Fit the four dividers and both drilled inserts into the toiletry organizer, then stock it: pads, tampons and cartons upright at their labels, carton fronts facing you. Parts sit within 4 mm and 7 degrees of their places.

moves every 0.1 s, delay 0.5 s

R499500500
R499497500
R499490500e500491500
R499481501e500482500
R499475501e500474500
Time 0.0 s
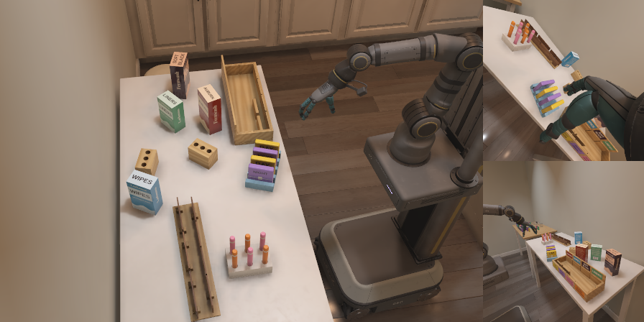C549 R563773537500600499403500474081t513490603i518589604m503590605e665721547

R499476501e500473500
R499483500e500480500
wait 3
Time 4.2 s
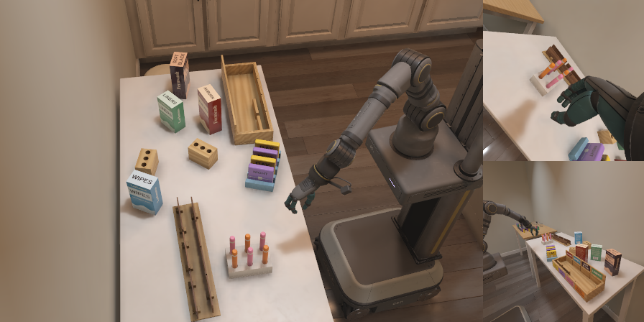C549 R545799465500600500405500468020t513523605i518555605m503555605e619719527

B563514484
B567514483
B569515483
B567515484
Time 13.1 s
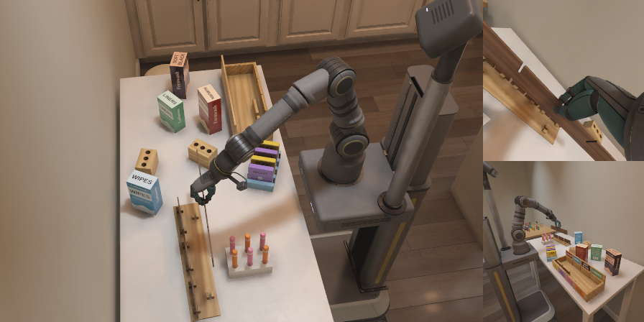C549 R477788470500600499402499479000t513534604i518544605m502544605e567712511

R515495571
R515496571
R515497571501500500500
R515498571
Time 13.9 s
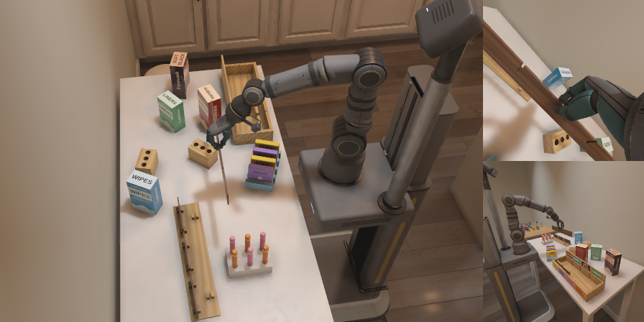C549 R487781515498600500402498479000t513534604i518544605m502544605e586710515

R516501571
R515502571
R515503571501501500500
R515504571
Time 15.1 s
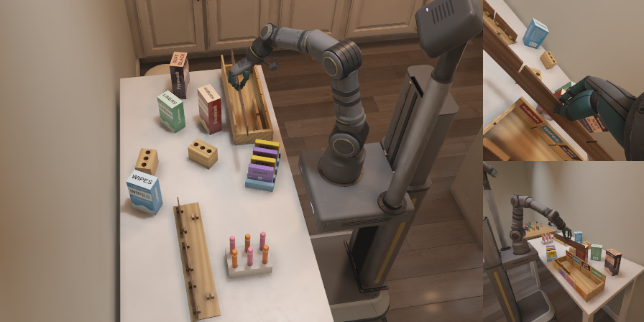C549 R502784584498600500402498479000t513534604i518544605m502544605e567713529

R507546532501501501500
R505543521
R502535510
R501526505
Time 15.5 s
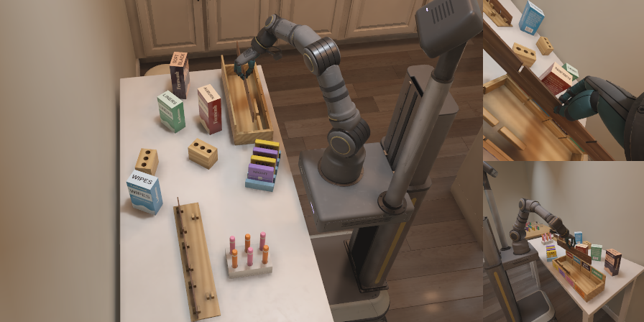C549 R507792605498600500402498479000t513534604i518544605m502544605e557722543

R500516501500500500500
hold
hold
hold
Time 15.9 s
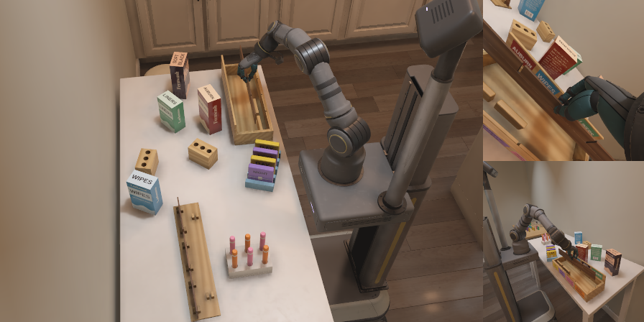C549 R509807614497600500402497480000t513534604i518544605m502544605e554730553

hold
hold
hold
R500499499
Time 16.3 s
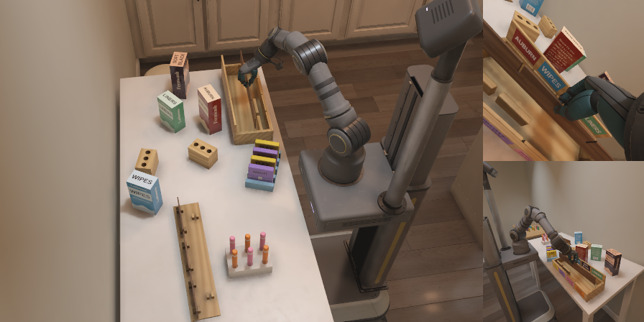C549 R509811615497600500402497480000t513534604i518544605m502544605e553732554

hold
hold
R499500499
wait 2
R498501499500499500500
R496503499500498501500
R496506499
R497508499
R499507499
R500504499501500500500
R499502500
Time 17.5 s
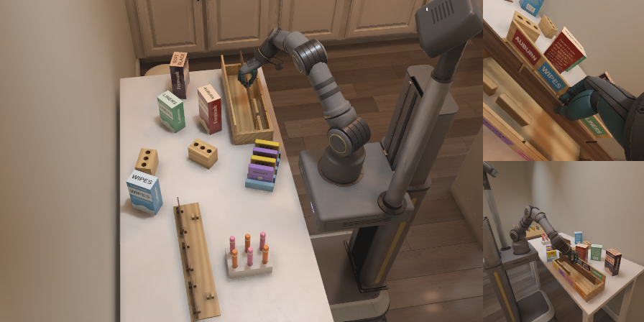C549 R508811614497600500402497479000t513534604i518544605m502544605e553732554

hold
R498501500500501500500
R498501499
R497501499
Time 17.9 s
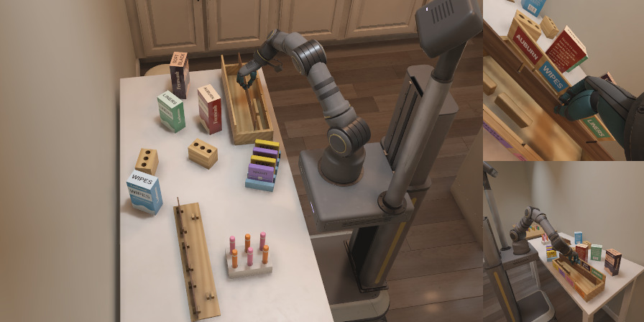C549 R508813614496600500403496478000t513534604i518544605m502544605e553733555

R497500499500501500500
R497500500
R498501500500502500500
R501502499500501500500
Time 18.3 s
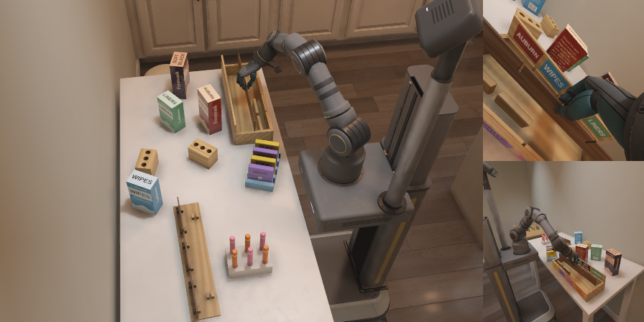C549 R507814614496600501402496479000t513534604i518544605m502544605e553733555

R503502499
R503502499
hold
hold
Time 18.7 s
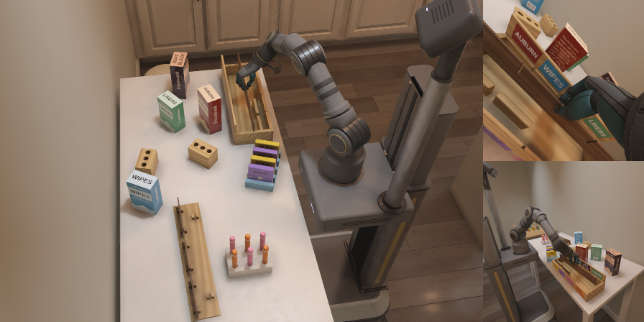C549 R507814614496600501402496480000t513534604i518544605m502544605e552733555

hold
hold
R500500499
R500501499
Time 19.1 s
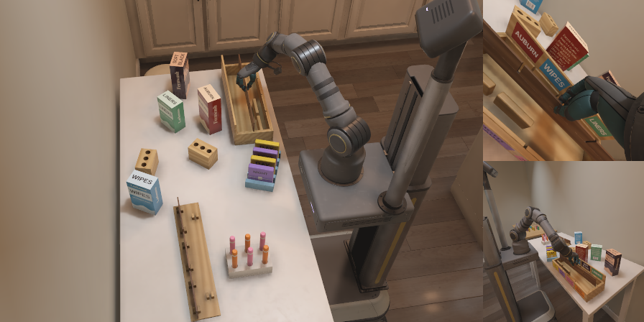C549 R507815614496600501402496480000t513534604i518544605m502544605e553733555

R500502498
R500503499
R500503499499500500500
R499502499
R498501499499499500500
hold
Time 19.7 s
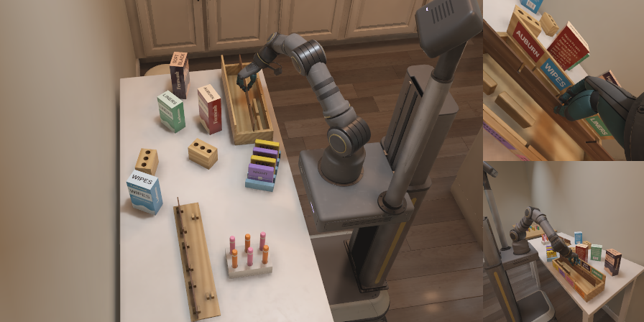C549 R508815614496600501402496480000t513534604i518544605m502544605e553733555

R498501499
R498501499500499500500
R498502500499499500500
R499503501499500500500
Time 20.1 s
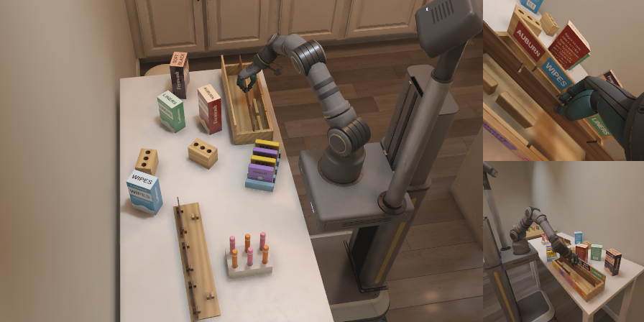C549 R508816614496600500402496480000t513534604i518544605m502544605e553733555

R500505501
R500506501499501500500
hold
R500503500
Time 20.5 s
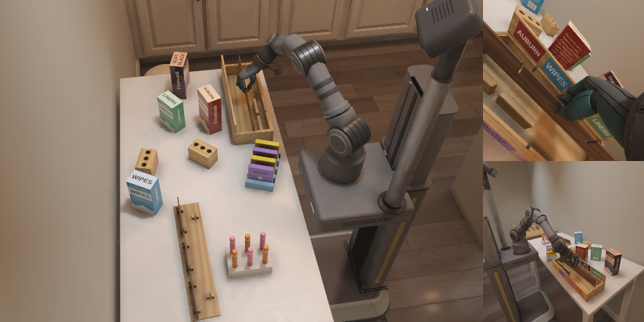C549 R507817614496600500402496479000t513534604i517544605m502543605e552734556

R500501500
hold
hold
hold
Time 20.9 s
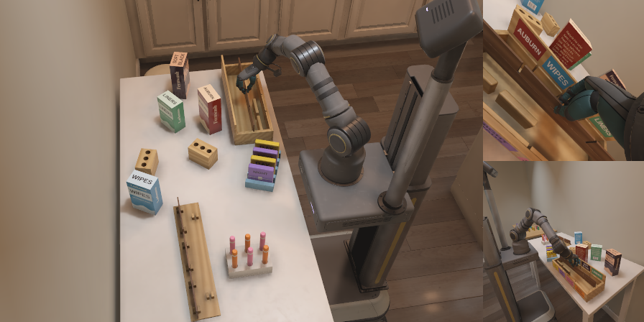C549 R507818614496600498402495480000t513534604i518544605m502543605e552736557

hold
R500501500
R499502500
R499504500
R499505500
R500505500
R500506500
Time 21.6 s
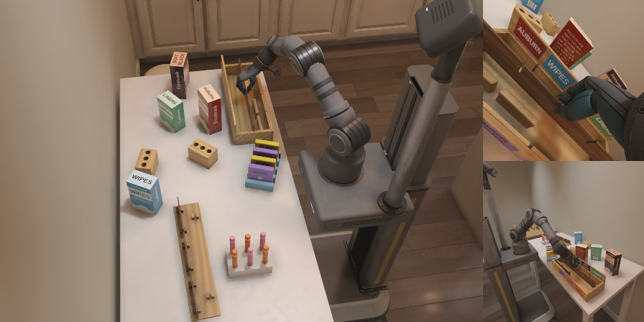C549 R507819614496600498402495480000t513534604i518544605m502543605e552736557

R500506500
R500507499
R500507499
R499507499
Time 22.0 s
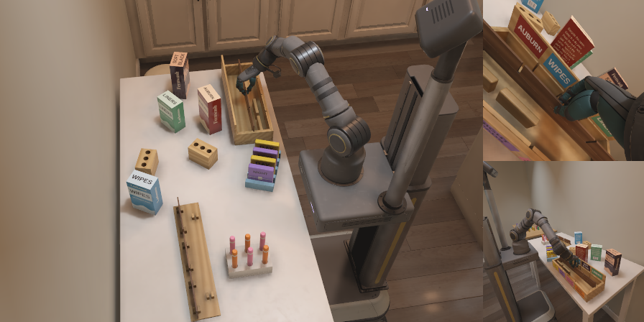C549 R507820614496600498402495480000t513534604i518544605m502543605e552737558

R499506500
R499506500
R500506500
R500507499
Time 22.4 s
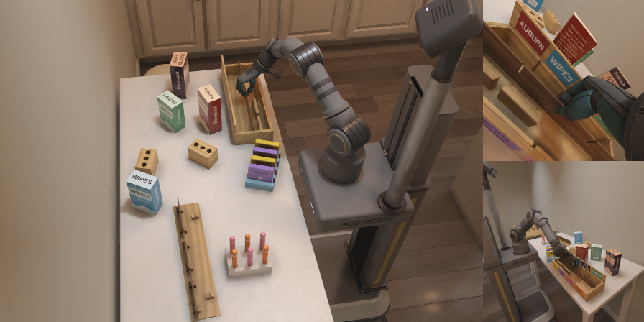C549 R507822614496600498402495480000t513534604i517544605m502543605e551737558

R500507499
R499506499
R499504500
hold
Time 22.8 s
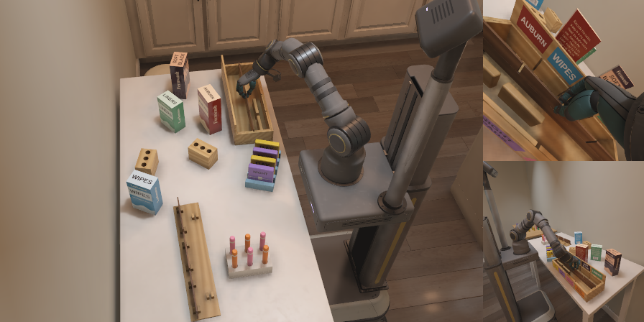C549 R507825614496600498402495480000t513534604i518544605m502543605e551739559

hold
Rt504523488i499485492m502492495
Rt501508497i500495498m501497499
Rt500499500i500501500m500501500
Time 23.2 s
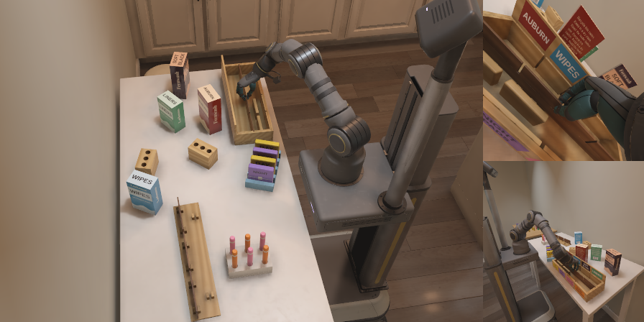C549 R507827614496600498402495480000t513534604i517544605m502543605e551739560

Rt500499500i500501500m499501500
Rt500499500i500502500m499502500
Rt500498500i500502500m500502500
Rt500495500i500506500m500507500
Rt499491500i500509500m501509500
Rt499493500i500507500m501508500
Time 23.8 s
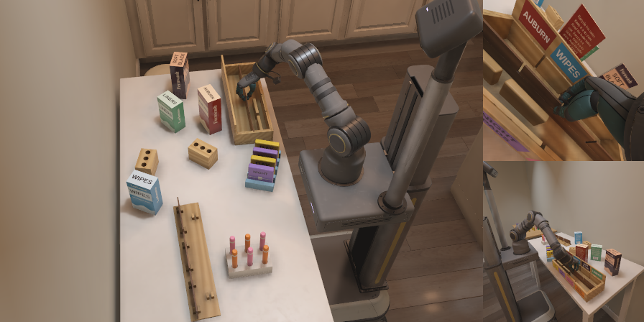C549 R507827614496600498402495480001t514532604i518546605m502545605e551740560

hold
Rm501502500
hold
hold
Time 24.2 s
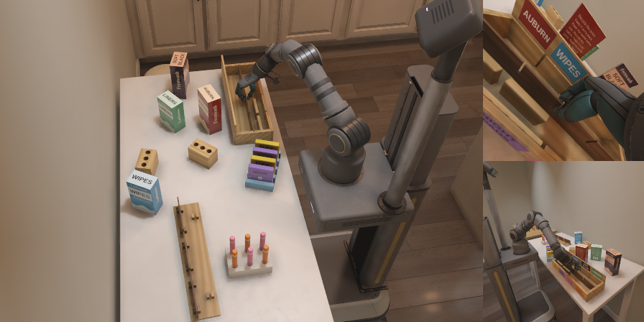C549 R507827614496600498402495480011t513527604i518551605m502551605e551740560

hold
R500487499
R500474499
R499459497
R498453493
R495450483
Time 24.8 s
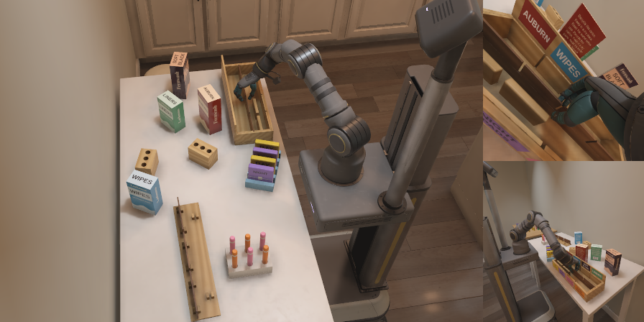C549 R507827614496600498402495480020t513523604i518555605m503556605e551740560

R492451472
R488457458
R486463447
R484472439500499499500
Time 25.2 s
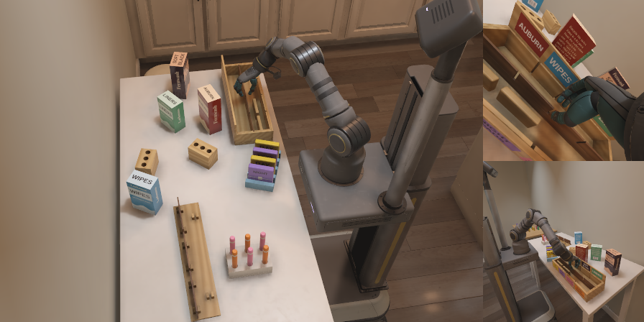C549 R507817613496600498402495480020t513523604i518555605m503556605e553734556

R483478435
R482484433
R482487433
R482491432
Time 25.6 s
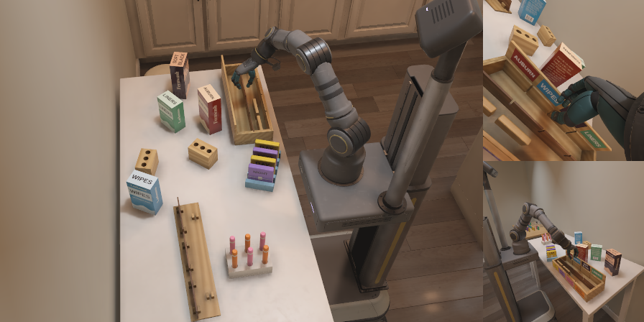C549 R504802602496600499402495480020t513523604i518555605m503556605e556724545

R482493432
R482495431
R482496431500500499500
R482497431
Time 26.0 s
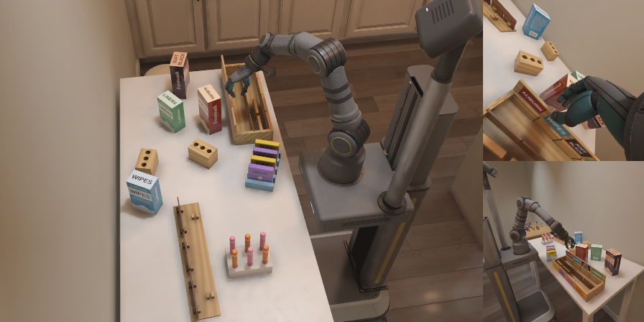C549 R498796581496600499402496479020t513523604i518555605m503556605e564715532

R482498432
R481499432
R481499432
R481499431500499500500
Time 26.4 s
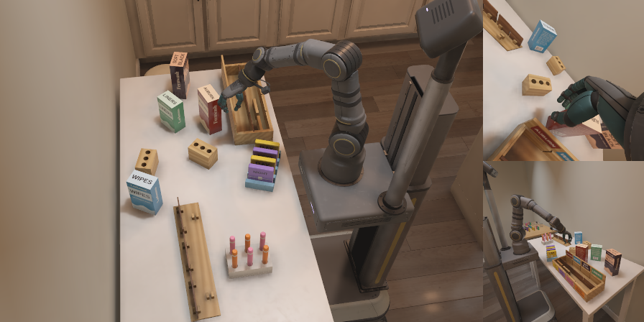C549 R493794558497600499402497479020t513523604i518555605m503556605e572711523

R482499431
R482500431
R482500431
R481500431
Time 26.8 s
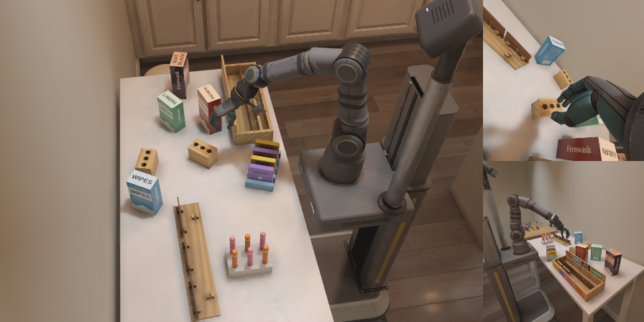C549 R487794536498600499402498479020t513523604i518555605m503556605e577710519

R481500431
R481501431499500500500
R482502431
R482504431
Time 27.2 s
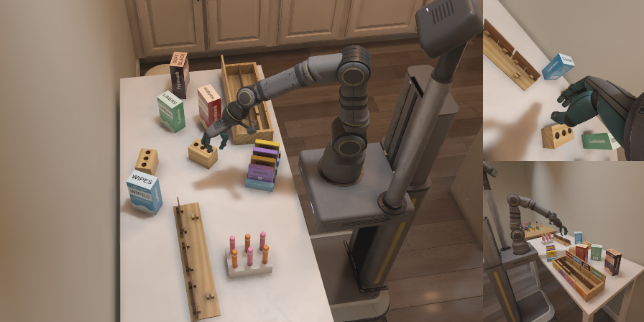C549 R482794514498600500402498479020t513523604i518555605m503556605e576710516

R482505431
R482508432500500500500
R482510432
R483514433
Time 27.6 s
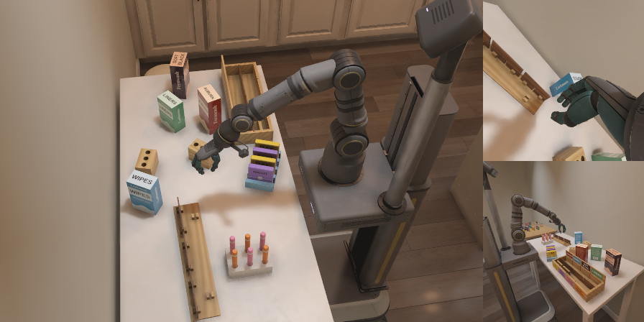C549 R476794491499600500402499478020t513523604i518555605m503556605e569711513

R483518435499500500500
R485525440
R486531447
R489535459
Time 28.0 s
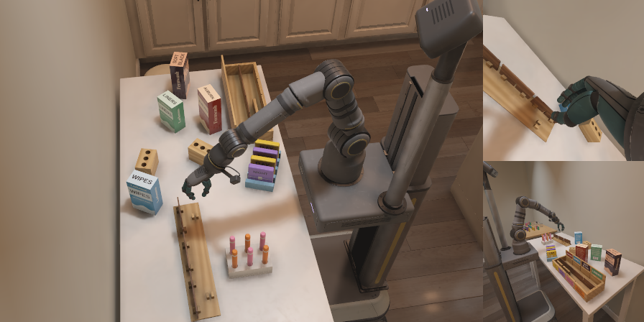C549 R470797469499600500402499478020t513523604i518555605m503556605e560715505

R492535472500500500500
R495531485
R498524493
R499514498
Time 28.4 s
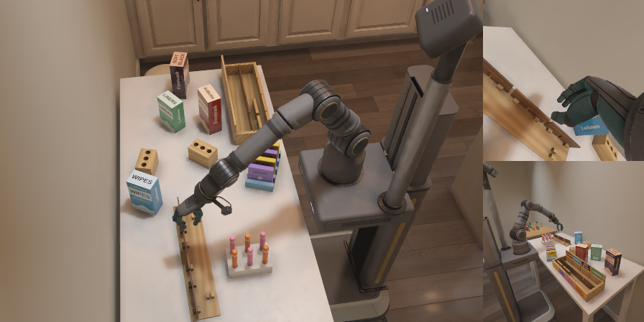C549 R465804448500600500402500478020t513523604i518555605m503556605e551723493

R500507500
R500502501
hold
hold
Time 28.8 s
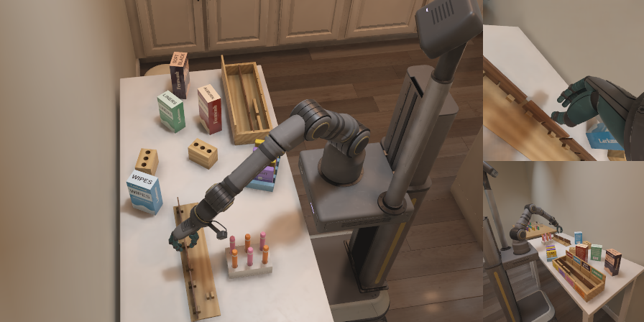C549 R463815441500600500402500478020t513523604i518555605m503556605e547731485

hold
hold
hold
R500499502
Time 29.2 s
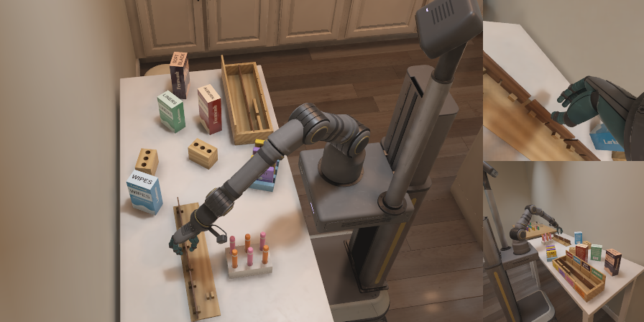C549 R463816440499600500402500478020t513523604i518555605m503556605e546731485

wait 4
R501509502
R502517502
R502524502
R501523502
R501520502
R501516501
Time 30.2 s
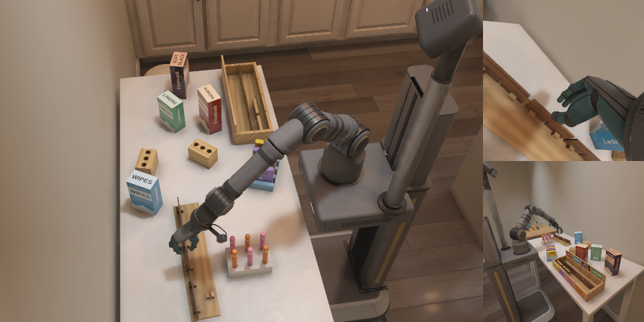C549 R463816441499600500402500478020t513523604i518555605m503556605e546731485

R500512501
R500508501
R499504501
hold
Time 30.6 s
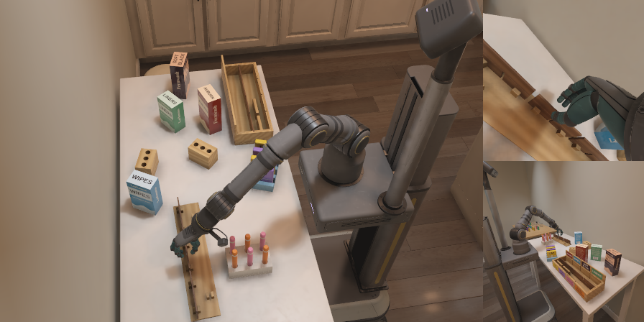C549 R463823441500600500402500479020t513523604i518555605m503556605e545734482

hold
hold
Rt500503500i500498500m500498500
Rt500505500i500496500m500495500
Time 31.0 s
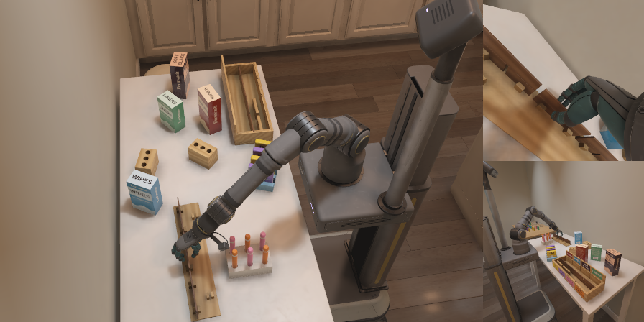C549 R463827441499600500402499478020t513523604i518555605m503556605e545736481

hold
Rt500504500i500496500m500495500
Rt500504500i500496500m500495500
Rt500504500i500496500m500495500
Rt500504500i500496500m500495500
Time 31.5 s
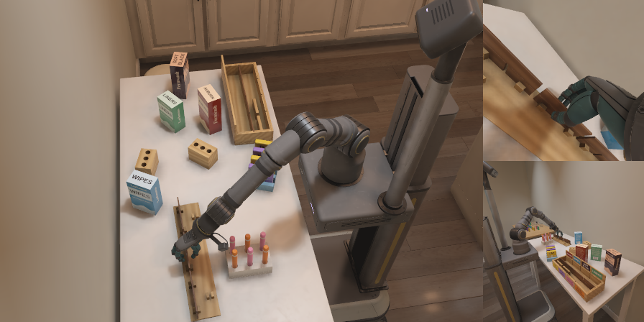C549 R463828441499600500402499478016t513525604i518553605m503554605e545736481

Rt500504500i500496500m500495500
Rt500504500i500496500m500497500
Rt500499500i500495500m500500499
Rt501507497i500496498m500497498
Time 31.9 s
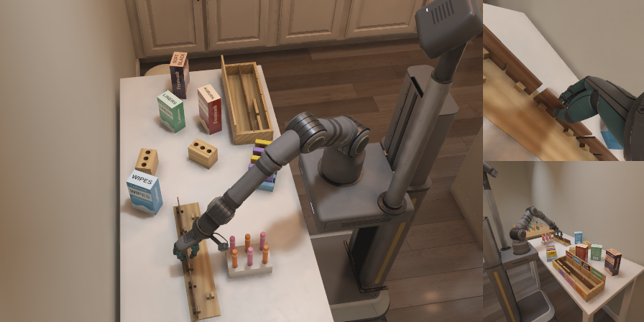C549 R463828441499600500402499478006t513530604i518549605m503548605e545736481

Rt502521491i499489494m501493496
Rt504532483i498482490m501489495
Rt504532482i498481489m501488494
hold
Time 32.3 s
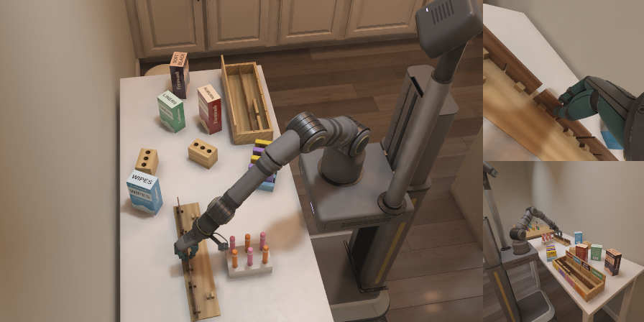C549 R463828441499600500402499478002t513531605i518545606m503545606e545736481

Ri498480489
hold
hold
R500497501
